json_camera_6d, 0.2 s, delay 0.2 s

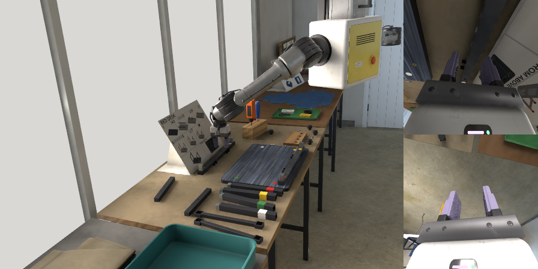R 735 -365 2182, 8 95 32, 7 -32 94, 46. L 103 52 1967, 8 94 32, -93 -4 35, 46. Base. Camera 754, -8 -94 -32
{"right": {"position": [0.735, -0.365, 2.182], "rotation": [-0.995, 0.051, 0.091, 0.069, -0.321, 0.945], "gripper": 0.046}, "left": {"position": [0.103, 0.052, 1.967], "rotation": [-0.346, 0.325, -0.880, -0.935, -0.040, 0.353], "gripper": 0.046}, "base": [0.000, 0.000, 0.000]}

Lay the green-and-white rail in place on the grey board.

{"right": {"position": [0.736, -0.366, 2.182], "rotation": [-0.995, 0.052, 0.091, 0.069, -0.321, 0.944], "gripper": 0.046}, "left": {"position": [0.083, 0.067, 1.955], "rotation": [-0.426, 0.322, -0.846, -0.901, -0.069, 0.428], "gripper": 0.046}, "base": [0.000, 0.000, 0.000]}
